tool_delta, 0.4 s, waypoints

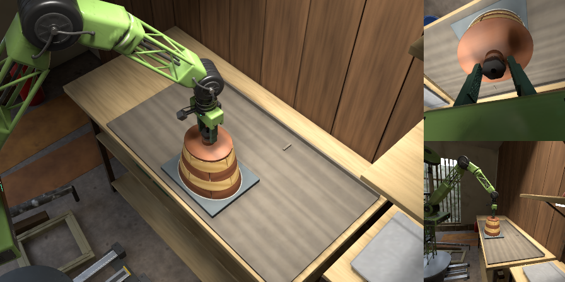R -37 1141 978, 0 100 0, -60 0 80, 51. Base. Camera 1372, -2 77 64, 100 2 0

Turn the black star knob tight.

R500500500500500475500 B500500500
